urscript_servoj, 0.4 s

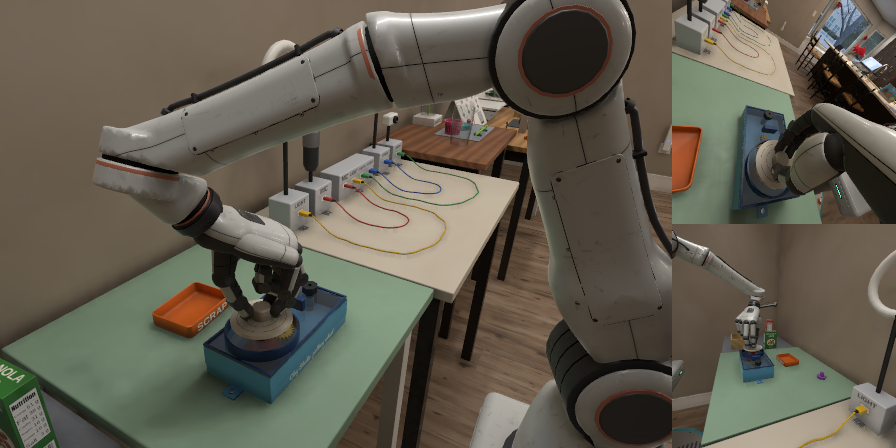R joints -18 17 97 -64 115 105, 523 28 115, 1 -3 -100, -50 -86 2, 19, tips 22 48 175, 33 88 177, 9 88 177, -15 61 80, -31 59 72. Torso joints 394. Camera 167 475 527, 41 -80 -43, -88 -47 4
servoj([-0.3056, 0.3035, 1.6995, -1.1129, 2.0143, 1.8282])
rq_move(219)
set_thumb([0.022, 0.048, 0.175])
set_index([0.033, 0.088, 0.177])
set_middle([0.009, 0.088, 0.177])
set_ring([-0.015, 0.061, 0.080])
set_little([-0.031, 0.059, 0.072])
set_torso([0.394])

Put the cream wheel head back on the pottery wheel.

servoj([-0.3030, 0.3013, 1.7069, -1.1021, 1.9989, 1.8348])
rq_move(247)
set_thumb([0.023, 0.065, 0.170])
set_index([0.032, 0.080, 0.175])
set_middle([0.008, 0.079, 0.173])
set_ring([-0.015, 0.061, 0.079])
set_little([-0.030, 0.059, 0.072])
